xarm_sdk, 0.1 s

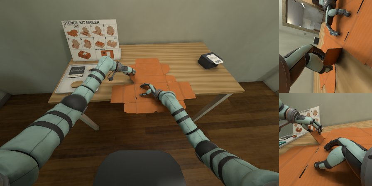R 553 -17 793, 9 84 -53, 99 -5 9, 54, tips 17 8 105, 18 74 106, 8 75 104. L 674 62 832, 44 -19 -88, 4 98 -19, 21, tips 13 -23 105, 18 -56 105, 4 -56 106. Base. Head 0 46. Camera 148 -1 1336, 58 0 -82, 0 -100 0
right.set_servo_cartesian([553.4, -16.5, 792.5, 170.3, -57.5, 95.3])
right.set_gripper_position(573)
right.move_thumb(16.8, 7.7, 104.8)
right.move_index(18.1, 74.2, 105.7)
right.move_middle(7.8, 75.0, 104.4)
left.set_servo_cartesian([673.9, 61.9, 832.0, -168.0, 26.1, -176.9])
left.set_gripper_position(216)
left.move_thumb(12.7, -22.7, 104.7)
left.move_index(17.7, -55.8, 105.3)
left.move_middle(3.6, -55.8, 105.8)
base.move(0.0, 0.0, 0.0)
head.move(-0.1, 46.0)

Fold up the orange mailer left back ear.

right.set_servo_cartesian([552.7, -15.5, 784.6, 172.0, -56.9, 94.1])
right.set_gripper_position(622)
right.move_thumb(12.6, 3.3, 104.6)
right.move_index(17.8, 74.6, 105.6)
right.move_middle(3.8, 74.8, 105.4)
left.set_servo_cartesian([674.7, 62.3, 831.3, -168.0, 26.1, -176.9])
left.set_gripper_position(180)
left.move_thumb(13.7, -29.7, 104.7)
left.move_index(17.7, -49.8, 105.3)
left.move_middle(3.6, -62.8, 105.8)
